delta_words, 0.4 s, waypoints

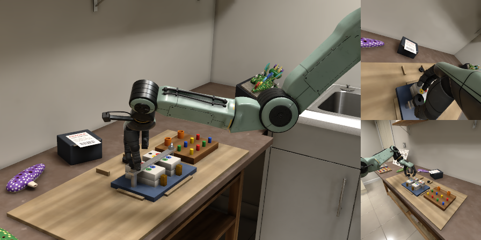R -113 570 1247, 1 100 0, -17 0 99, 49, tips 9 19 148, 30 88 150, 8 87 150, -13 48 79. Base. Camera 1477, 2 33 94, 100 -5 0

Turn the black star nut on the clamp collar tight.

R left 21 away 30 ccw 14 close 6t516506501i501499500m500499500r500500500 B500500500
